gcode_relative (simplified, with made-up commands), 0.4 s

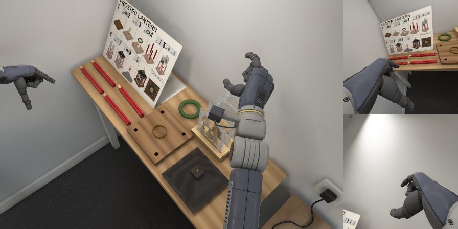R 687 -240 424, 73 55 -41, 65 -34 68, 46, tips 15 5 125, 15 88 125, 6 44 75, -10 40 66, -22 39 60. L 497 331 242, 1 -26 -97, -100 -3 0, 72, tips 15 12 123, 16 -106 124, 6 -43 74, -10 -40 66, -21 -39 60. Base. Camera 202 -272 900, 50 23 -83, 42 -91 1

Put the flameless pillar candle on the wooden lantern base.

T1 G91 G1 X-72.2 Y-1.5 Z-80.0 A-6.3 B18.4 C3.3 S45.9
T2 G91 G1 X0.0 Y0.0 Z0.0 A0.0 B0.0 C0.0 S71.6
